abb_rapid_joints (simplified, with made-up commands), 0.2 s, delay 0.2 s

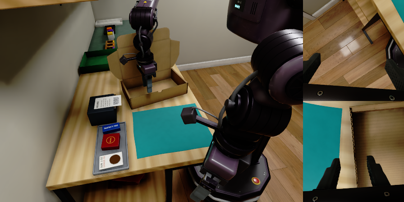R joints 91 19 -109 86 -71 2 149, 495 -61 106, 1 0 -100, 15 -99 0, 44. L joints 110 84 -120 105 -67 3 68, 453 407 161, 20 -14 -97, -68 -73 -3, 110. Torso joints 779. Base. Camera 598 600 548, -14 -77 -62, -97 22 -6
T_ROB_R: MoveAbsJ [91.4,18.6,-108.9,86.0,-71.4,2.1,149.1], v10, fine, tool0;
T_ROB_R: g_MoveTo 44.4;
T_ROB_L: MoveAbsJ [110.2,83.6,-119.7,104.8,-66.5,3.1,67.9], v10, fine, tool0;
T_ROB_L: g_MoveTo 110.0;
Set_torso [778.8];
Set_base [0.0,0.0,0.0];

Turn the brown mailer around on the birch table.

T_ROB_R: MoveAbsJ [91.4,18.7,-108.8,86.2,-71.4,2.1,149.1], v10, fine, tool0;
T_ROB_L: MoveAbsJ [109.4,83.9,-118.9,104.3,-66.4,3.3,75.0], v20, fine, tool0;
